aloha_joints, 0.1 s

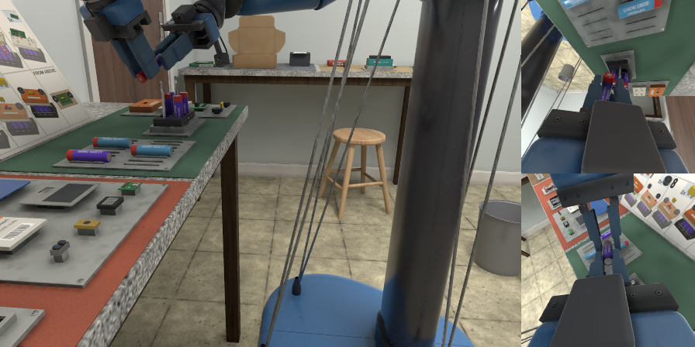R joints -29 -11 94 50 -40 -61, 413 93 949, 38 78 -50, 89 -45 0, 17. L joints 2 7 87 27 -108 67, 432 131 937, -22 -44 -87, 90 -44 0, 25. Torso joints 832. Base. Camera 156 806 1001, 10 -93 -35, -99 -11 0
[0.036, 0.127, 1.527, 0.477, -1.887, 1.172, 0.27, -0.503, -0.184, 1.645, 0.867, -0.706, -1.060, 0.18, 0.832, 0.000, 0.000, 0.000]

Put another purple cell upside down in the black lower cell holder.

[0.036, 0.126, 1.528, 0.477, -1.885, 1.172, 0.30, -0.502, -0.184, 1.646, 0.867, -0.708, -1.061, 0.13, 0.832, 0.000, 0.000, 0.000]
